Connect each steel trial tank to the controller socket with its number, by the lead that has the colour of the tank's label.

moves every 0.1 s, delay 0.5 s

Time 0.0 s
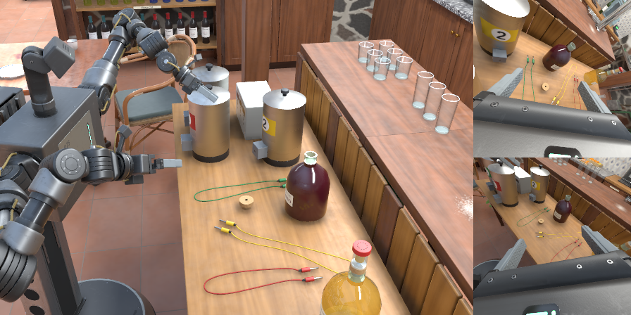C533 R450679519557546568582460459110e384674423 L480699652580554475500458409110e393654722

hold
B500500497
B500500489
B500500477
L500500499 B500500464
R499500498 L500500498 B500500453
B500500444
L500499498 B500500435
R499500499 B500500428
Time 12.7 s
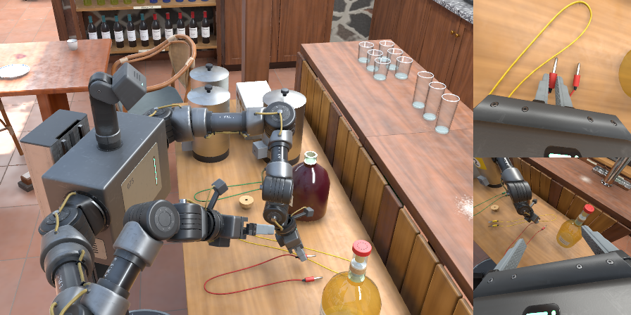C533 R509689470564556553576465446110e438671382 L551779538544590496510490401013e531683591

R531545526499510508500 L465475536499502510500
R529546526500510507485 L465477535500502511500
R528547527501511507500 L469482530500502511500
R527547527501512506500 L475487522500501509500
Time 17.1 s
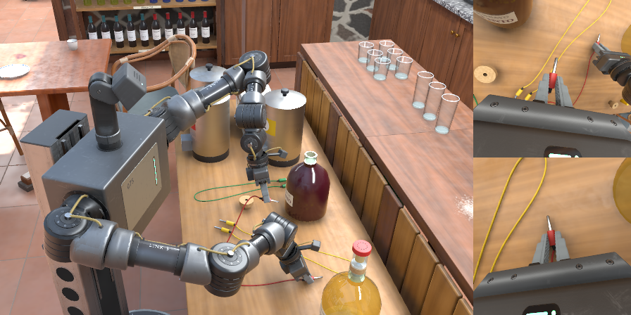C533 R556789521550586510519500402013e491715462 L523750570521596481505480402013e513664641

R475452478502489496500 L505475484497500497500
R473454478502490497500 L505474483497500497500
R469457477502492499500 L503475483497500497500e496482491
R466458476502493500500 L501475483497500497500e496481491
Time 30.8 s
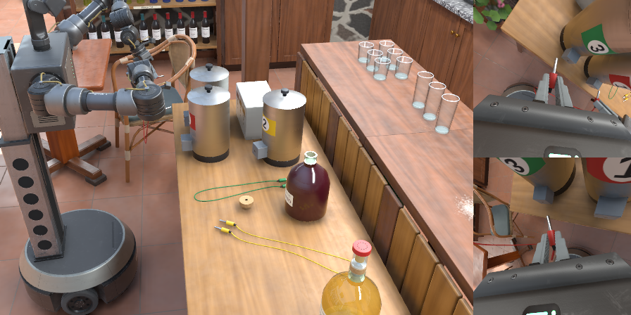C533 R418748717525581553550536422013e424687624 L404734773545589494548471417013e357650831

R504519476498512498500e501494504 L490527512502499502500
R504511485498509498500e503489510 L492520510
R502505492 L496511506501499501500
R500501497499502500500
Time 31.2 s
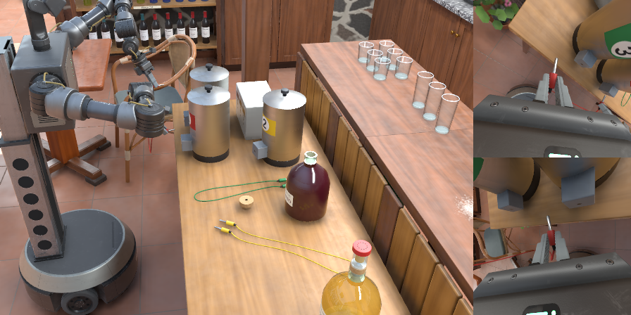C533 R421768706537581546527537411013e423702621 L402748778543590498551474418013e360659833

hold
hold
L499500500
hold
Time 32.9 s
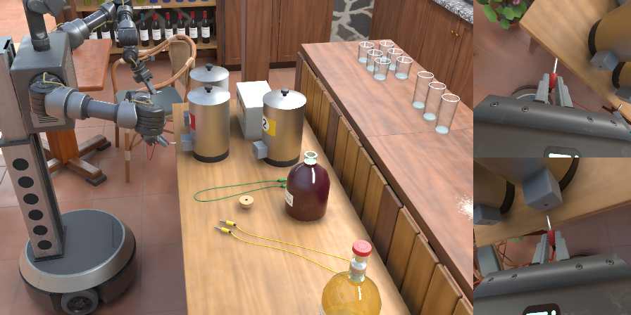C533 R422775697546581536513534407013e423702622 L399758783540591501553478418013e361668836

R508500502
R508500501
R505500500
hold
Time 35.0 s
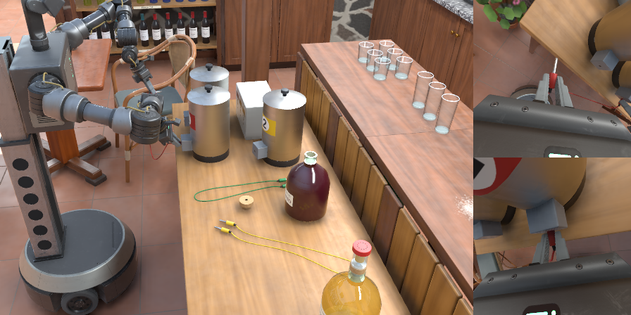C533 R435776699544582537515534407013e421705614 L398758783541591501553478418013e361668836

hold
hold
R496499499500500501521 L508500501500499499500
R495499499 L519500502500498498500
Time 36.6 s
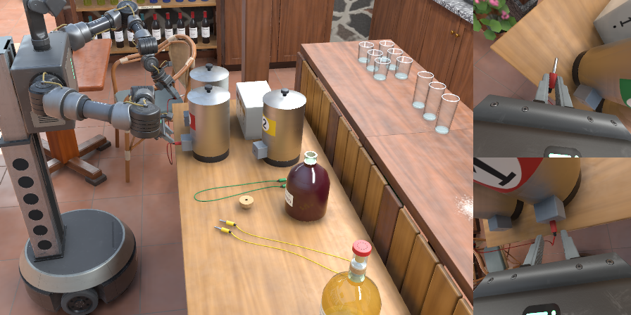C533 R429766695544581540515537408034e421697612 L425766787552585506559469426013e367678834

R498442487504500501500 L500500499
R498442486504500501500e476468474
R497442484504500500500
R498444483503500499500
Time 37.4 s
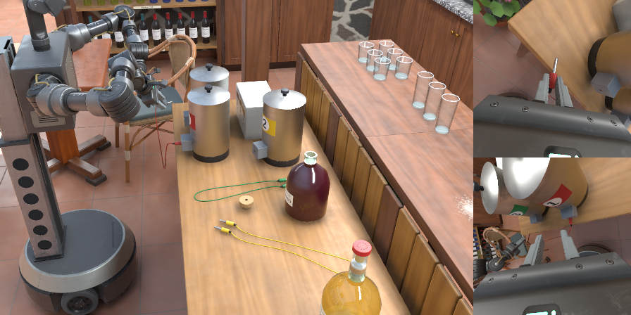C533 R425717685536576553516551416034e408669589 L410774786552586500560464429013e360686841

hold
R500500501
hold
hold
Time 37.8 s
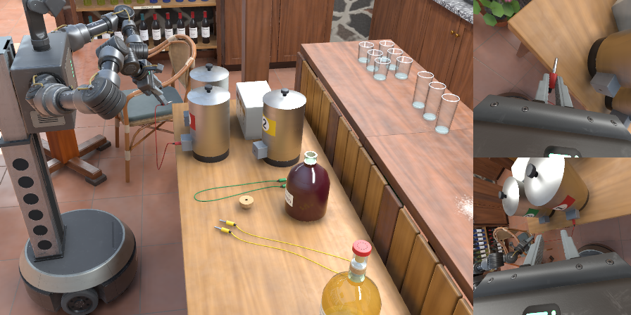C533 R424701679537574556517553417034e400661581 L410774786552586500560464429013e360686841

hold
hold
hold
hold
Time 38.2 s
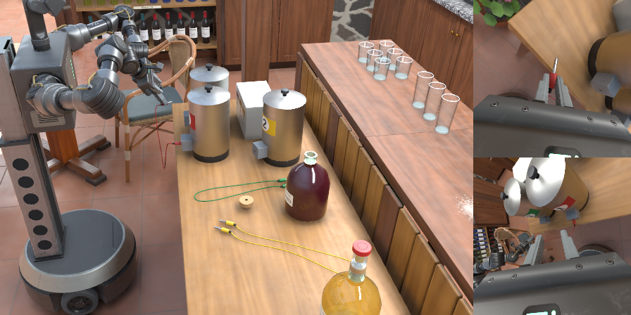C533 R424700679537574556517554417034e399661581 L410774786552586500560464429013e360686841

hold
hold
B501500500
B507500500
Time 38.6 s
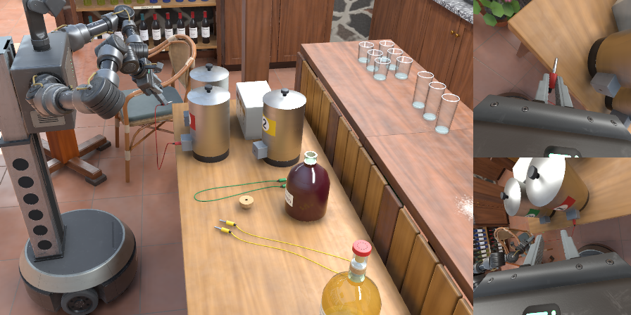C533 R424700679537574556517554417034e399661581 L410774786552586500560464429013e360686841

B517500500
B530500501
B541500501
B551500501
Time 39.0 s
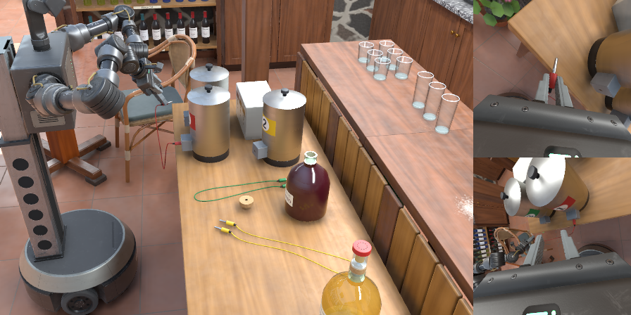C533 R424700679537574556517554417034e399661581 L410774786552586500560464429013e360686841

B558500500
B564500500
B567500501
B569500501
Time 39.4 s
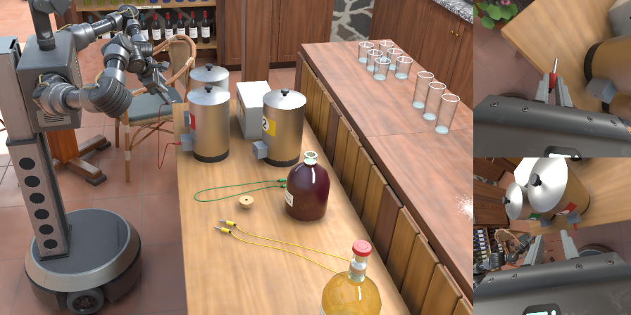C533 R432699681538574556517554417034e405660582 L418774788552585500560463429013e366686842

B569500501
B565500500
B559500501
B552500501
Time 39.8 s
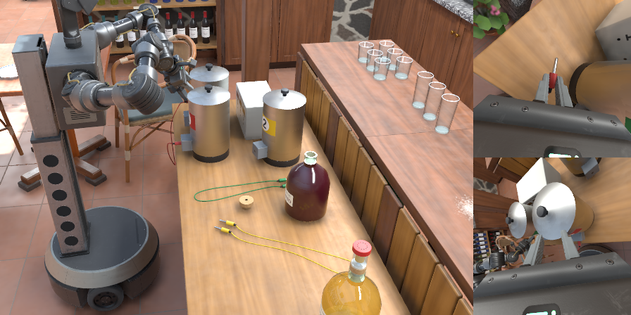C533 R453699686537574556517554417034e428661588 L439774793552586500560463429013e388686848

B543500501
B532500500
B520500500
B509500500
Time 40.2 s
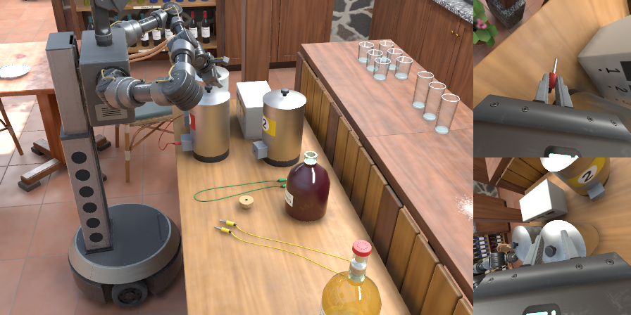C533 R481700693537574556517554417034e456661594 L467774800551586500560464429013e415686854

hold
hold
hold
hold
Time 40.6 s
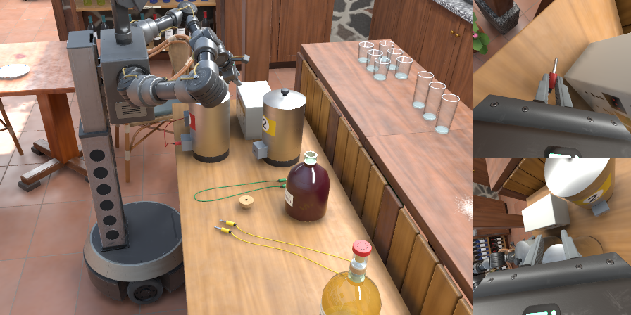C533 R500700697537574556518554417034e474661598 L485775804551586500561464429013e433686858

hold
hold
hold
R503504510500499500497 L499503493499504498500
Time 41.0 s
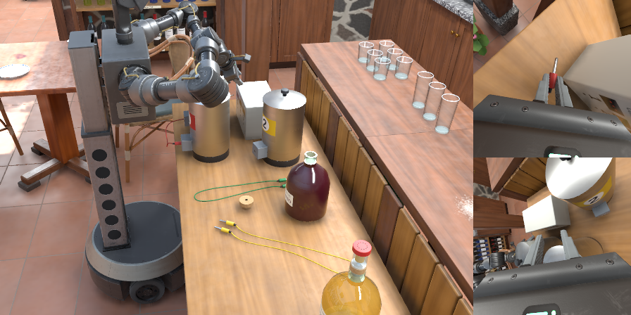C533 R501699697537574556518554418034e476661599 L486774805552585500560463429013e435686859

R508510521500499501491 L498506487498507496500
R514517535499499501500 L498506481493510494500
R516521543498499501487 L498503480488511493500
R516522547498498501500 L497499480484510493500
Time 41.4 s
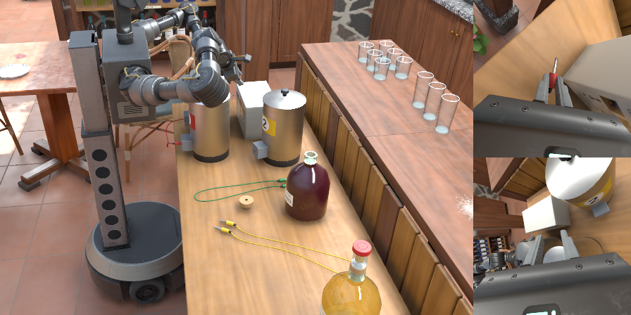C533 R501700697537574556518554417034e476661599 L486774805552586500561464429013e435686859

R516521548498499500493 L498497482482509493500
R516522547498499500500 L499496481481509493500
R516522546497500499495e520503552 L500497481482509493500
R516522546496500499500e516502553 L500497481482509493500
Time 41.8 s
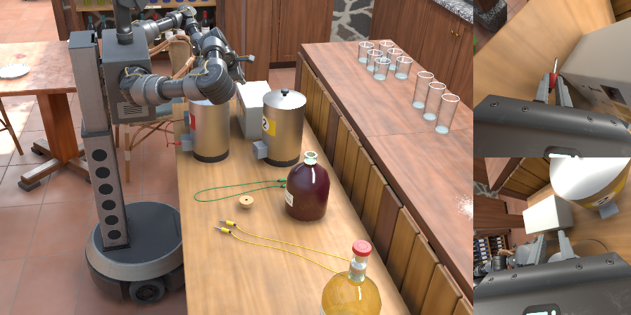C533 R505704707536575556518553417019e482661606 L486776799556582490551457426013e433691861

R515521547496500498495e513503555 L500497481482509493500
R514521548496501498500 L501497482482509492500
R514520548496501498500 L502497483483509491500
R514520548496501497500 L501499483483509491500
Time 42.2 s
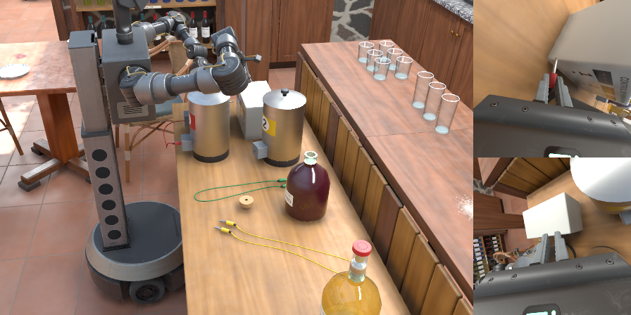C533 R511713726534577554519551416005e493664626 L485775791560572465537436433013e418702869

R513521548496501497500 L500500483484508491500
R511521548496502497500 L500501486486507492500e502518494
R509522547497502497500 L500501490489505494500
R508521542498501497500 L499501494494503497500
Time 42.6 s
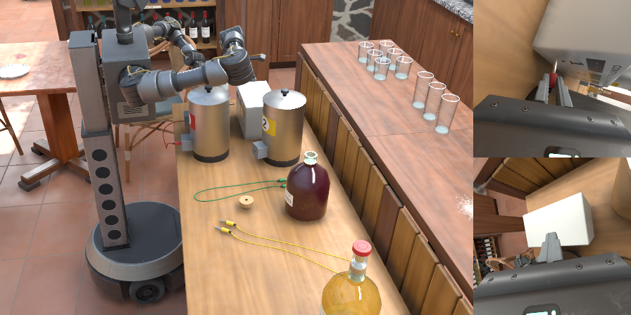C533 R517721745536579549520545413000e498665647 L486774784561555442523418447013e410709871

R506520534498501498500 L499500497
R504515522
R502509513500500499500 L500499499500500500500
R502504505
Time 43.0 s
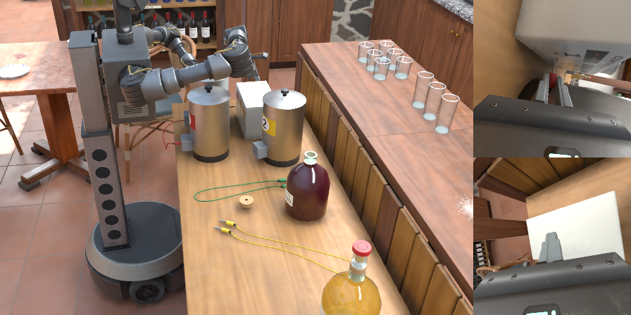C533 R522730764539581544519539410000e499668670 L486774778559534427508407463013e409717869

hold
R500500500 L500500500
hold
hold
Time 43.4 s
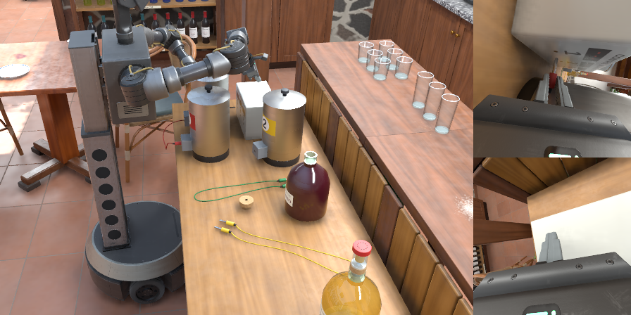C533 R524737776541581541519537409000e496673686 L486775777558531424506406466013e409719869

hold
L502502502
L504504503500501499500
L505503503
L506501502
L508500501
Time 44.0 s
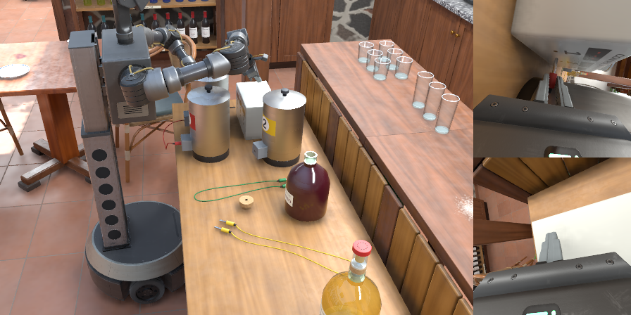C533 R524738777541581542520537409000e496674688 L486775777558531424506406466013e409719869

L508499501
L505499501
hold
L501500500
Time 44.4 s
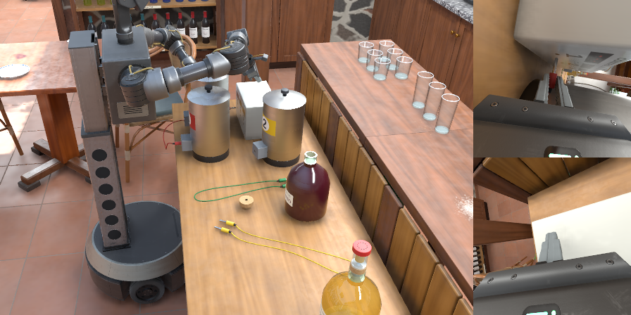C533 R524738777541581542520537409000e496674688 L487776778558530424505406466013e410720868

hold
hold
hold
R500511500 L502500500
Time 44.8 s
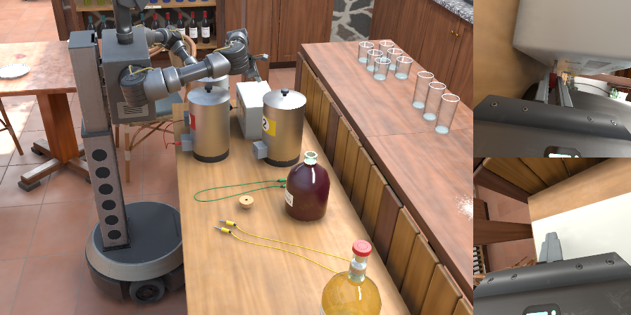C533 R524738777541581542520537409000e496674688 L490776778557530424505406466013e411720868

R500521500 L504500501
R500523500 L507500501
R500518499 L509500502
R499514499 L512500502
R499512499 L515500503
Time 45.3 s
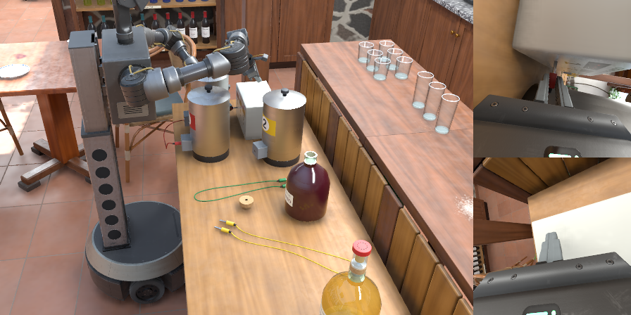C533 R524738777541581542520537409000e496674688 L490776778558530424504406466013e411720868

R498512499 L518500503
R497512499e500502503 L521500504
L521500504
R496511499
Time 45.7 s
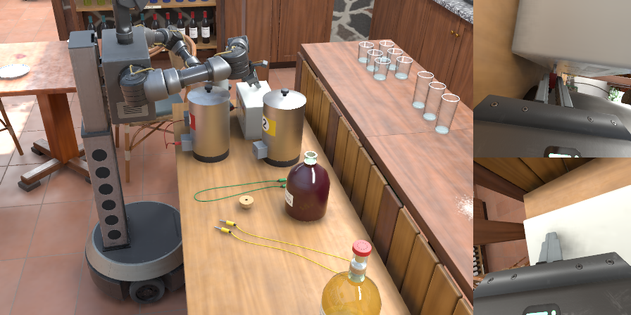C533 R524746777541581542520537409000e496679688 L492776779557530423504406466013e412720867

R498507500 L506500501
R500501500 L498500500
R501490500 L497500500
R502480500
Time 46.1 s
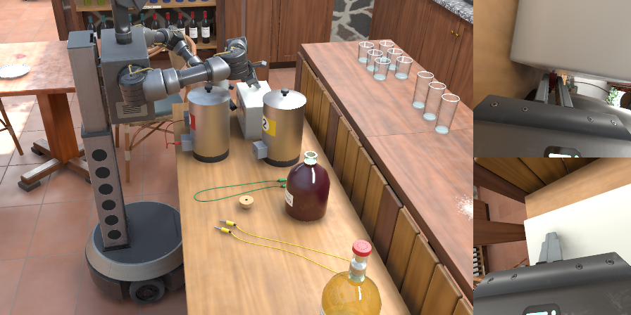C533 R524746777543579543520538410000e497680687 L495776779556530423505406467013e414720866

R500480500
hold
R499499500 L497500500
hold
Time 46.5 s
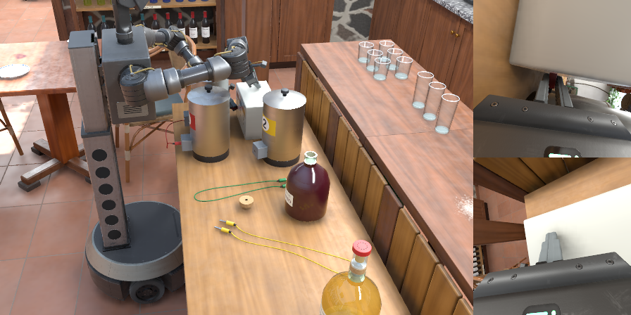C533 R524746777542580542520537409000e496679688 L496776779557530424505406466013e415720866

R500499500 L497500500
R501499499499499498500 L496500500500500500521
R505499498499497494500
R508499494499493491500 L493499502
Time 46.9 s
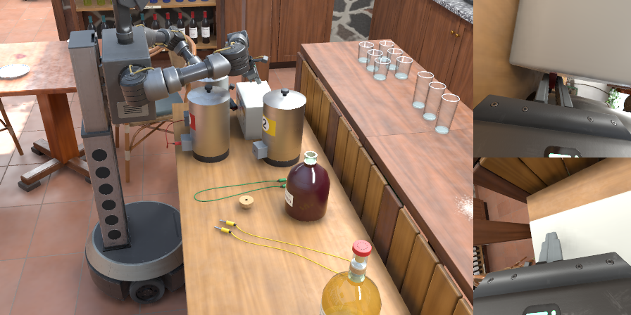C533 R524740777541581542520537409000e496675688 L496776779558530424505406466013e414720866

R510498488499489488500 L493497505
R506497476498487488500 L490496509
R496496463497486491500 L487495513
R484495454496487496500e507490449 L488495513502500501500
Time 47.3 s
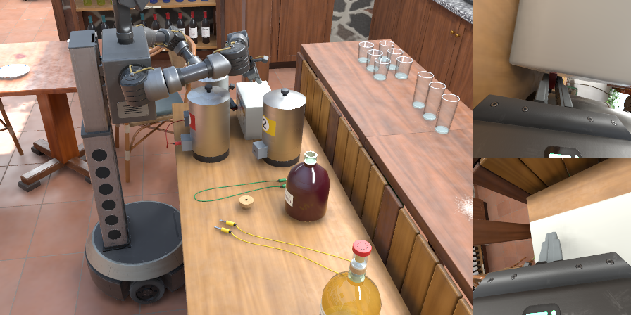C533 R525740777542581542521536409000e496675688 L495776779557530424505406466020e414720866

R475496450495491501500e503486453 L493497512506499502500
R469499451494496507500e500485461 L498498511510498504495e499482506
R467503454492501512500e498485473 L500499513514497505500e501478505
R468506460491504515500e497485485 L500499516517496506497e502476505
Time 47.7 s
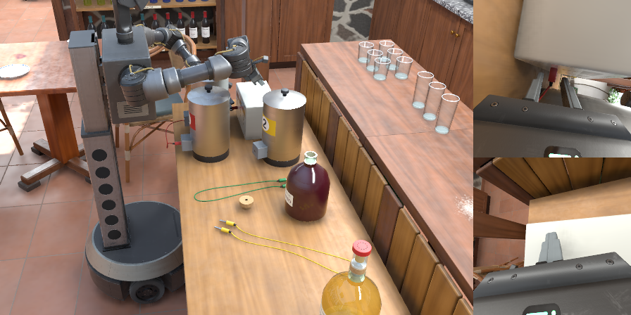C533 R528740772547575546537530412000e498675680 L492775781558530424505406466034e411719868

R472507468490507515500e496485497 L500499518518496506500
R477506476488509515500e496487509 L501498520519497506496
R482506482487510514500 L503497520518497506500
R485507486487510514500 L506495521518497505496
